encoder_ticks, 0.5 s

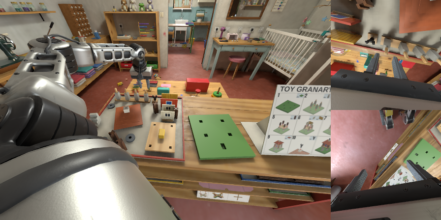R joints 152 47 -119 107 -47 98 -127, 343 -212 385, 0 0 -100, 0 100 0, 110. L joints 113 77 -124 79 -91 71 -140, 446 559 125, 16 13 -98, -62 79 0, 36. Torso joints 381. Base. Head 43 43. Camera 100 57 479, 53 50 -68, 69 -73 0
3773,2585,698,3271,1510,3166,602,110,3337,2929,638,2947,1015,2855,451,36,381,0,0,2048,2541,2537

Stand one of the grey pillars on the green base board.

3773,2585,698,3271,1510,3166,602,110,3311,2926,635,2942,1019,2820,453,36,381,0,0,2048,2540,2537
